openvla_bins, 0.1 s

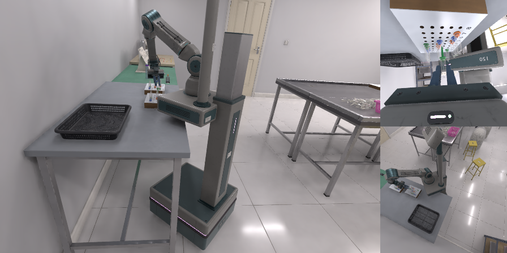R -220 -290 1369, 22 82 -53, 96 -8 29, 13. Base. Camera 465, 8 -90 -43

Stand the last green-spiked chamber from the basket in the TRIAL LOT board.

128 130 129 128 128 128 21 128 128 128
